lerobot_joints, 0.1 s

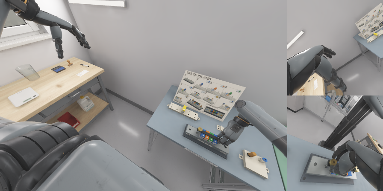R joints 55 46 -61 64 101 -102 -133, 537 -278 108, 1 1 -100, -94 35 0, 25, tips 17 26 124, 25 67 125, 6 67 124, -13 40 66. L joints -40 75 85 120 101 -98 11, 330 509 552, 0 0 -100, -100 0 0, 96, tips 17 13 122, 29 -106 123, 6 -107 125, -18 -107 121. Torso joints 816. Base. Camera 119 41 720, 58 35 -73, 51 -86 0
{"right_j1.pos": 54.6, "right_j2.pos": 45.5, "right_j3.pos": -60.9, "right_j4.pos": 64.0, "right_j5.pos": 100.7, "right_j6.pos": -102.2, "right_j7.pos": -133.1, "right_grip.pos": 26, "right_thumb_x.pos": 16.6, "right_thumb_y.pos": 26.1, "right_thumb_z.pos": 123.6, "right_index_x.pos": 25.4, "right_index_y.pos": 67.4, "right_index_z.pos": 124.6, "right_middle_x.pos": 5.6, "right_middle_y.pos": 67.2, "right_middle_z.pos": 124.4, "right_ring_x.pos": -13.1, "right_ring_y.pos": 40.4, "right_ring_z.pos": 66.3, "left_j1.pos": -39.7, "left_j2.pos": 75.5, "left_j3.pos": 84.9, "left_j4.pos": 120.3, "left_j5.pos": 100.9, "left_j6.pos": -97.7, "left_j7.pos": 11.0, "left_grip.pos": 100, "left_thumb_x.pos": 16.9, "left_thumb_y.pos": 12.7, "left_thumb_z.pos": 121.9, "left_index_x.pos": 29.1, "left_index_y.pos": -106.0, "left_index_z.pos": 123.5, "left_middle_x.pos": 5.6, "left_middle_y.pos": -106.9, "left_middle_z.pos": 124.6, "left_ring_x.pos": -18.0, "left_ring_y.pos": -107.0, "left_ring_z.pos": 121.0, "t1.pos": 816.0, "forward.pos": 0.0, "left.pos": 0.0, "turn_left.pos": 0.0}

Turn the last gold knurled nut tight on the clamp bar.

{"right_j1.pos": 57.7, "right_j2.pos": 43.6, "right_j3.pos": -67.5, "right_j4.pos": 66.4, "right_j5.pos": 94.2, "right_j6.pos": -106.3, "right_j7.pos": -148.0, "right_grip.pos": 16, "right_thumb_x.pos": 17.7, "right_thumb_y.pos": 35.7, "right_thumb_z.pos": 121.0, "right_index_x.pos": 25.4, "right_index_y.pos": 63.3, "right_index_z.pos": 123.1, "right_middle_x.pos": 5.6, "right_middle_y.pos": 63.7, "right_middle_z.pos": 122.9, "right_ring_x.pos": -13.2, "right_ring_y.pos": 40.4, "right_ring_z.pos": 65.7, "left_j1.pos": -39.7, "left_j2.pos": 75.4, "left_j3.pos": 85.1, "left_j4.pos": 120.3, "left_j5.pos": 101.0, "left_j6.pos": -97.9, "left_j7.pos": 11.1, "left_grip.pos": 100, "left_thumb_x.pos": 16.9, "left_thumb_y.pos": 12.7, "left_thumb_z.pos": 121.9, "left_index_x.pos": 29.1, "left_index_y.pos": -106.0, "left_index_z.pos": 123.5, "left_middle_x.pos": 5.6, "left_middle_y.pos": -106.9, "left_middle_z.pos": 124.6, "left_ring_x.pos": -18.0, "left_ring_y.pos": -107.0, "left_ring_z.pos": 121.0, "t1.pos": 815.8, "forward.pos": 0.1, "left.pos": 0.0, "turn_left.pos": 0.0}
